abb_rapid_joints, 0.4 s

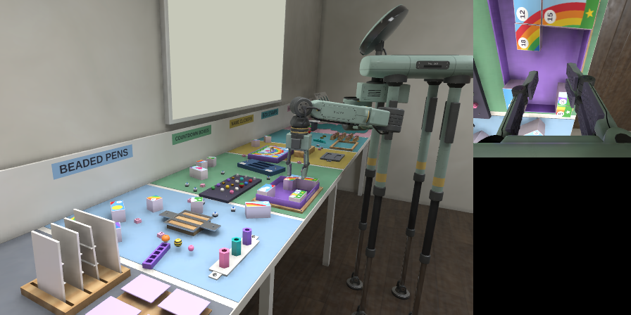R joints -109 97 82 89 83 98 120, 470 500 94, 0 1 -100, -98 19 0, 44. Torso joints 618. Base. Camera 414 1675 460, 23 -94 -26, -97 -24 1
MoveAbsJ [-108.7,97.3,82.4,88.8,83.5,97.6,119.7], vmax, fine, tool0;
g_MoveTo 43.8;
Set_torso [618.3];
Set_base [0.0,0.0,0.0];

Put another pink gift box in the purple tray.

MoveAbsJ [-109.0,97.9,80.9,105.2,80.0,96.8,99.7], vmax, fine, tool0;
g_MoveTo 53.6;
Set_base [-0.1,0.3,0.0];
